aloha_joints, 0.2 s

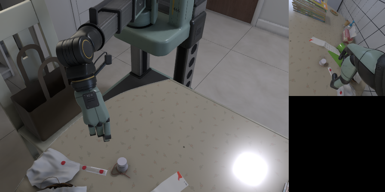R joints -25 103 138 138 20 -76 -37, 681 373 156, -3 -6 -100, 47 88 -7, 34, tips 16 13 109, 15 80 110, 6 43 74, -10 40 66. Torso joints 468. Camera 964 743 759, -55 -42 -72, -61 79 1
[-0.438, 1.793, 0.138, 0.138, 0.342, -1.322, -0.647, 0.35, 0.016, 0.013, 0.109, 0.015, 0.080, 0.110, 0.006, 0.043, 0.074, -0.010, 0.040, 0.066, 0.468]

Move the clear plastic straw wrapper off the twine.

done
